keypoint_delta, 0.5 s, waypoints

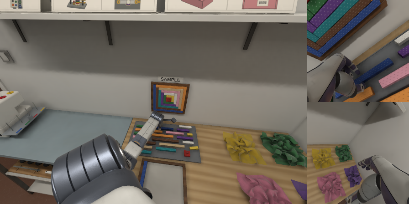R 448 217 224, 0 100 0, 86 0 52, 96, tips 15 -12 123, 21 106 124, 4 106 125, -13 107 122, -28 104 102. L 49 715 683, 1 100 5, -13 5 -99, 13, tips 15 -27 124, 15 -66 125, 6 -43 74, -10 -40 66, -21 -39 59. Base. Camera 739, 0 58 81, 100 0 0

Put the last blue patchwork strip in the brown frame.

R500500500 L500500500501499511498500489t500492499i500507499m500500499r500500499l500500500
